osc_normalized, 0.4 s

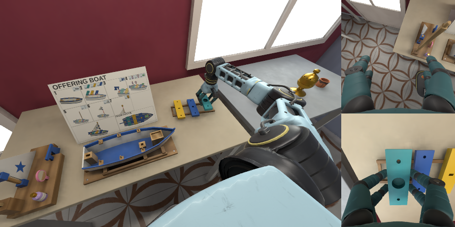R 448 -540 71, 0 0 -100, 45 89 0, 37, tips 19 -26 130, 19 28 131, -19 27 131, -19 -26 131. L 401 448 355, 44 14 -89, 3 -99 -14, 112, tips 19 66 131, 19 -66 131, -19 -66 131, -19 66 131. Base. Camera 115 -46 617, 52 -38 -76, -59 -81 0

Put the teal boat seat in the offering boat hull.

[0.026, 0.603, 0.251, 0.022, 0.017, 0.043, 0.60, 0.000, 0.000, 0.000, 0.000, 0.000, 0.000, 0.000, 0.000, 0.000, 0.000, 0.000, 0.000, 0.000, 0.002, -0.001, 0.000, 0.000, 0.000, -1.00, 0.000, 0.000, 0.000, 0.000, 0.000, 0.000, 0.000, 0.000, 0.000, 0.000, 0.000, 0.000, 0.000, 0.000, 0.000]
